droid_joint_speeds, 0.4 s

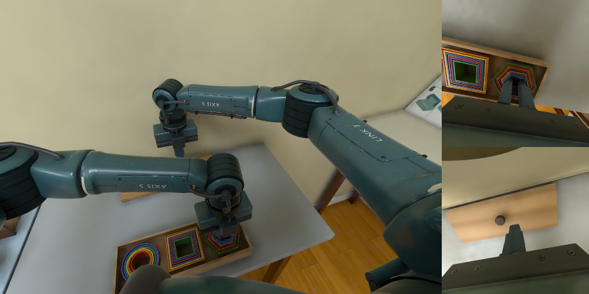R joints 85 13 -91 68 -95 84 -125, 551 -44 86, 4 2 -100, 0 -100 -2, 0. L joints 83 -3 -101 99 -99 81 -77, 306 -99 42, -1 0 -100, -1 -100 0, 14. Torso joints 387. Base. Camera 109 -27 503, 71 -24 -66, -32 -95 0

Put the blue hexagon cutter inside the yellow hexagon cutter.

[0.00, 0.00, 0.00, 0.00, 0.00, 0.00, 0.00, 1.00, -0.04, -0.01, -0.05, -0.03, -0.04, -0.04, -0.01, 0.84, 0.000, 0.000, 0.000, 0.000]
